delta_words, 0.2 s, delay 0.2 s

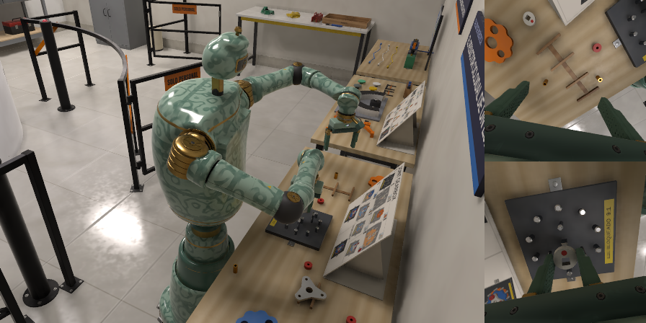R 261 875 1052, 0 100 0, -93 0 37, 35. L 429 746 1294, 0 100 -1, -97 0 -23, 110. Base. Camera 968, 2 54 84, 100 -4 0

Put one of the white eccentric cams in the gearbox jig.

R left 1 down 35 near 5 ccw 1 close 10 L right 0 B500500500
